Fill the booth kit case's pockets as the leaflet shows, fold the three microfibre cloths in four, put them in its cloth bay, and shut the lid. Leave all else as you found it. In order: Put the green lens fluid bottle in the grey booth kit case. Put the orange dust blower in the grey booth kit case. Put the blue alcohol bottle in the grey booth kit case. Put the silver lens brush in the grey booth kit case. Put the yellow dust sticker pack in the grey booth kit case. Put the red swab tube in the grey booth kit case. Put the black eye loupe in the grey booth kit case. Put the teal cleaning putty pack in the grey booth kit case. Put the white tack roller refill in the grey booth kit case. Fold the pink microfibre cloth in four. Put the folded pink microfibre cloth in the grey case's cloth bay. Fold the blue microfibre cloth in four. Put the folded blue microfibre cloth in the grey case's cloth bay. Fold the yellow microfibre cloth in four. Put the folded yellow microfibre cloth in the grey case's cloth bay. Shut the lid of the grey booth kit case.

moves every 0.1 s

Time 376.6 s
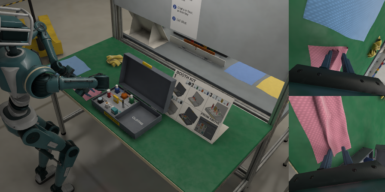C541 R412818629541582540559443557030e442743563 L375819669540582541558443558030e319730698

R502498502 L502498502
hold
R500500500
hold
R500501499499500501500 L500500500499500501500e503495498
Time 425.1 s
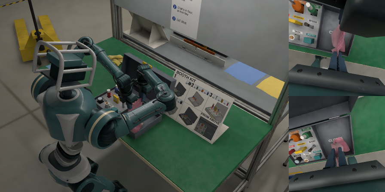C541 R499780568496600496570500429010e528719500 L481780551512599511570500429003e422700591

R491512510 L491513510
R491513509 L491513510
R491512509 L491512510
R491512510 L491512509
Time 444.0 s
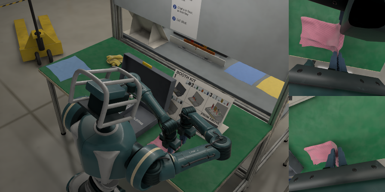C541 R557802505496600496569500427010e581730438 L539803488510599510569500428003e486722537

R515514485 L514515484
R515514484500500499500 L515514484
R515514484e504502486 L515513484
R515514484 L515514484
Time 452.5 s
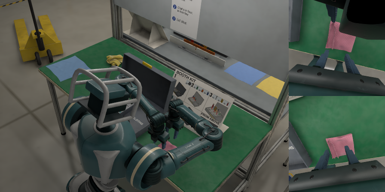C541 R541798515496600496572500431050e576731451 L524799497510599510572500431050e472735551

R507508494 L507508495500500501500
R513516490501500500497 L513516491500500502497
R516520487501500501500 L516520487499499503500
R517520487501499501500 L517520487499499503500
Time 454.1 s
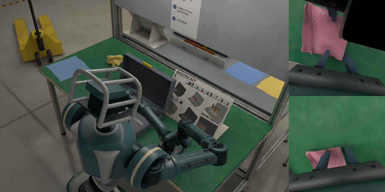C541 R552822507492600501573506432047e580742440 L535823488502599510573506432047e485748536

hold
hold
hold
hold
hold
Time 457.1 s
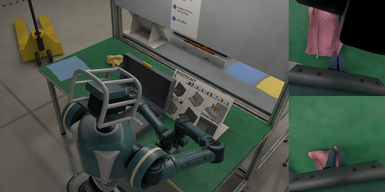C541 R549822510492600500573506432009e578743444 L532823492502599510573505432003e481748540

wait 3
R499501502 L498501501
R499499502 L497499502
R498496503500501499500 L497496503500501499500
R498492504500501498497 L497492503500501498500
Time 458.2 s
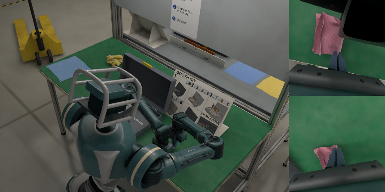C541 R546816512495600499571503430003e577740447 L529816495508599511571502429003e478744545

R495485506499501499504 L494485506
R494484506499501499500 L494484506500501499500
R495483507 L494483506
R494482507 L493482506
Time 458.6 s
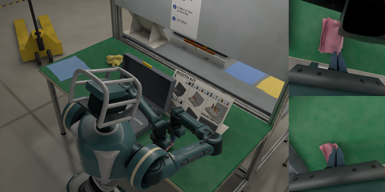C541 R544809515497600498570501429003e576736449 L527809497509599510570501429003e475740548

R494482507 L493482507
R494482507 L493483507
R494482508 L494482507
R494482507499500499500 L494482507499500500500
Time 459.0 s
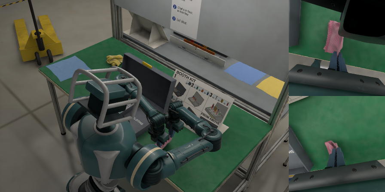C541 R541801518497600498570501429003e575733452 L524802500509599510570501429003e471735552

R494482507 L494482506
R495482507 L494482506
R495481506 L495481505500500500500
R496479504 L496479504
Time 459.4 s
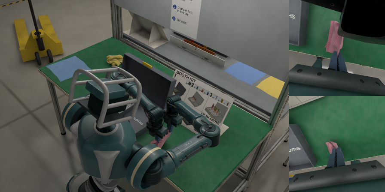C541 R539793520498600497570500429003e573729455 L522794503510599510570500429003e468731554

R497478504 L496478503
R497478504 L496478503
R497479503 L497478503
R498478503 L497478503
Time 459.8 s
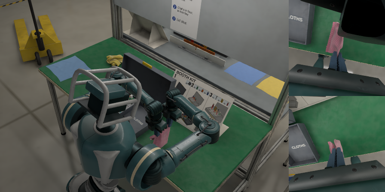C541 R538784521498600497570500429003e572725456 L520784504510599510570500429003e465726556

R498480503 L497480503
R498483503 L498483503
R498488502 L498488501
R499492501 L499492500
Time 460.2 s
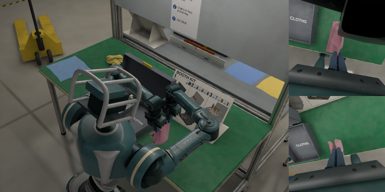C541 R537777522498600497570500428003e571721456 L519778505510599510570500429003e464722556

hold
hold
hold
L500500500
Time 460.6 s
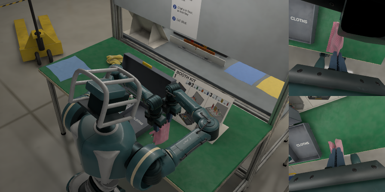C541 R537777522498600497570500428003e571721457 L519778505510599510570500429003e464722556

hold
hold
hold
hold
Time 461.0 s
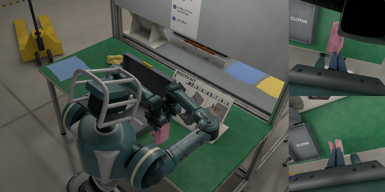C541 R537777522498600497570500428003e571721457 L519778505509599510570500429003e464722556

hold
hold
hold
hold
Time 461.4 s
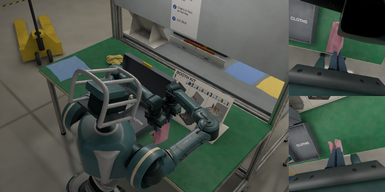C541 R537777522498600497570500428003e571721457 L519778505510599510570500429003e464722556

hold
hold
hold
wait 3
B500503500
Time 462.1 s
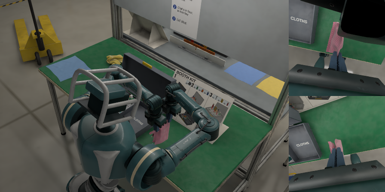C541 R537777522498600497570500428003e571721457 L519778505509599510570500429003e464722556

B501507500
R500500501 B501513500
B501517501
B501521501
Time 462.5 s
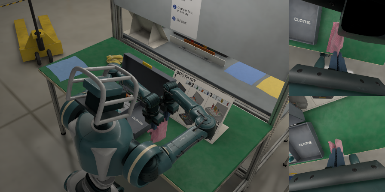C541 R533777527498600497570500429003e568721460 L515778509509599510570500429003e460722560

B502525500
B502528500
B502531501
B502534501
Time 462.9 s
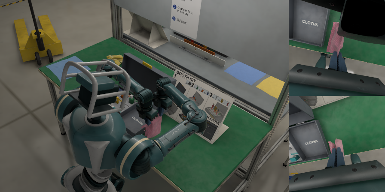C541 R524777536498600497570500429003e560721469 L507778518509599510570500429003e452722568

B503536501
B503538500
B503539501
B503539501
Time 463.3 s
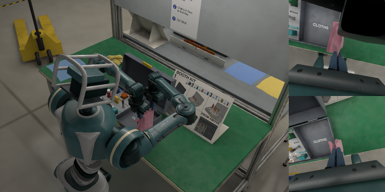C541 R515777546498600497570500429003e549721480 L497778529509599510570500429003e441722579

B503539501
B502539500
B502538500
B502536501
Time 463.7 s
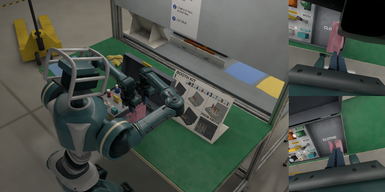C541 R502777559498600497570500429003e538721492 L484778542510599510570500429003e430722591

B503533501
B503531501
B502528501
B501525500
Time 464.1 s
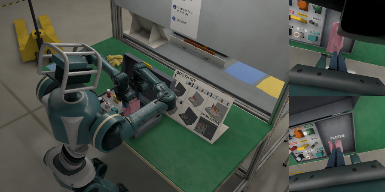C541 R493777569498600497571500429003e529721502 L476778552509599510571500429003e421722601

B501520500
B501516500
B501512501
B501508500
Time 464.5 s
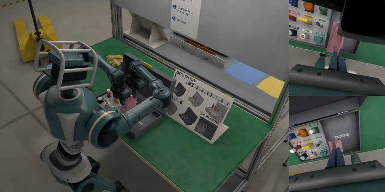C541 R489777573498600497571500429003e524721508 L472778556509599510571500429003e415722606

hold
hold
hold
hold
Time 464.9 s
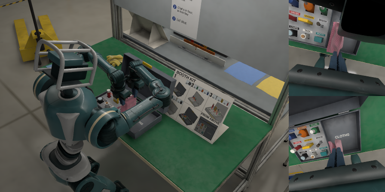C541 R489777574498600497571500429003e523721508 L471778556509599510571500429003e415722607

hold
hold
hold
R500500500 L500500500
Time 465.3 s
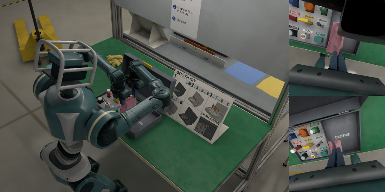C541 R489777574498600497571500429003e523721508 L471778556509599510571500429003e415722607

hold
hold
hold
hold
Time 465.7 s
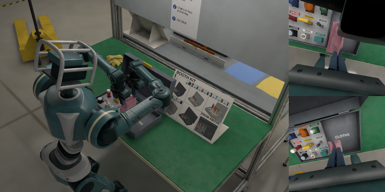C541 R488777574498600497571500429003e523721508 L471778556509599510571500429003e415722607

hold
hold
hold
hold
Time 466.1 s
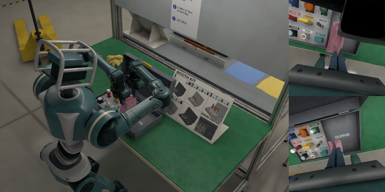C541 R488777574498600497571500429003e523721508 L471778556509599510571500429003e415722607

hold
hold
hold
hold
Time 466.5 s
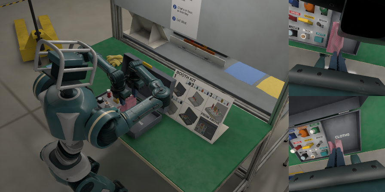C541 R489777574498600497571500429003e523721508 L471778556509599510571500429003e415722607

hold
hold
hold
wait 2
R500502501 L499502501
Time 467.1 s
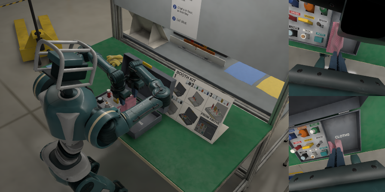C541 R488777574498600497571500429003e523721508 L471778556509599510571500429003e415722607

R499504502 L498504502
R498509504 L497508504
R497512506501500499500 L496512505501500499500
R496516507 L496516507
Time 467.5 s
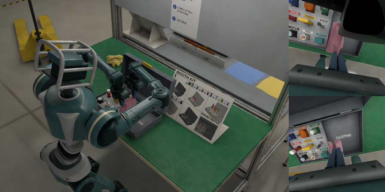C541 R487781576498600498571500429003e522722510 L470782558510599511571500429003e414724608

R496518507502501499500 L496517507501501499500
R497519506 L496518505
R498519504 L497518503
R499518502 L499519501
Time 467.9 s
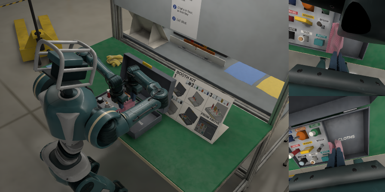C541 R486789578499600499570500429003e521726512 L469789560511599511570500429003e412728609

R501517500 L500517500
R503516498501500500500 L501516498
R504514496502500501500 L503514496501500501500
R506513495 L505513494502500502500
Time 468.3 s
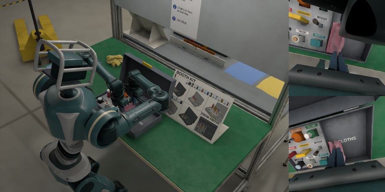C541 R487795577498600501570502429003e522730511 L470796559510599512570502429003e413731609

R506512493502500502500 L506512493502500502500
R507511492502500502500 L507511492502500502500
R508511492503500502500 L508511491502500502500
R509512491502500502500 L509511491502500502500
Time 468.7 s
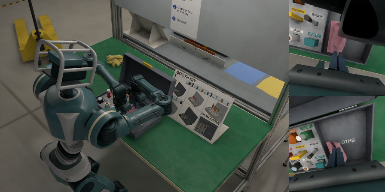C541 R490800573495600504570506429003e526733506 L473801556507599515570506429003e419734605

R509512490502500502500 L509511491502500502500
R509512490503500502500 L508511490503500502500
R510512490503500502500 L509512489503500502500
R510512490502500502500 L510512489503500502500
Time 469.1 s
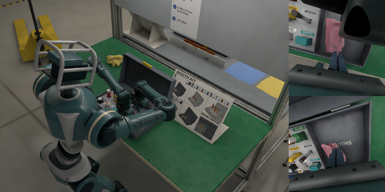C541 R494805569492599507570511429003e530736499 L477806552504598519570511429003e427736599

R510512490502500502500 L510513489502500502500
R510513489503500503500 L510513489502500503500
R511514488503500503500 L510513488503500503500
R511513488503500503500 L511513488503500502500
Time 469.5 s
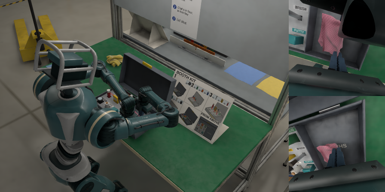C541 R498811564488599511569516430003e533739492 L481811547500597523569517430003e434739592

R511513489503500502500 L510513489503501502500
R511512490503500502500 L509512489502501503500
R510512490503500503500 L509511489502500503500
R509510491503500502500 L508510491502500502500
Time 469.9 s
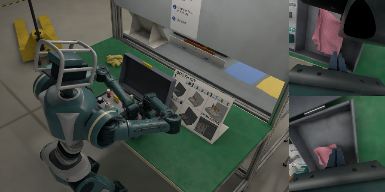C541 R503816560484598515569522431003e535742484 L485816543496596526569522430003e439743585

R507508493502500502500 L507508492502500501500
R505505495 L505505494502500501500
R503503497501501501500 L503503497
R502502499 L501502499
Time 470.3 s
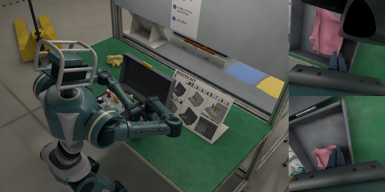C541 R504818558482597516568524431003e536744480 L487818541495596528568524431003e442744580

hold
hold
hold
R499499501500500500510 L499499500500500500510
R499499501500500500509 L499499501500500500509
